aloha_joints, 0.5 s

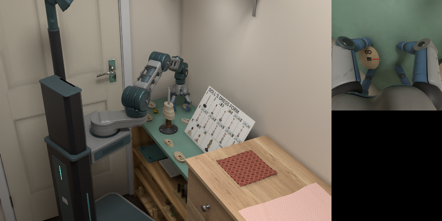R joints 34 -50 58 67 0 55 -77, 675 43 22, 0 0 -100, -5 100 0, 87, tips 0 -60 157, 47 0 157, 0 46 156, -62 0 158. Torso joints 559. Base. Camera -1000 -1467 1300, 62 60 -50, 70 -71 0
[0.597, -0.874, 1.011, 1.173, 0.000, 0.956, -1.346, 0.54, 0.000, -0.060, 0.157, 0.047, 0.000, 0.157, 0.000, 0.046, 0.156, -0.062, 0.000, 0.158, 0.559, 0.000, 0.000, 0.000]

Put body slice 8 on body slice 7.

[0.731, -1.030, 0.756, 1.316, 0.001, 1.069, -1.327, 0.45, 0.000, -0.052, 0.157, 0.046, 0.000, 0.156, 0.000, 0.045, 0.156, -0.048, 0.000, 0.157, 0.559, 0.000, 0.000, 0.000]
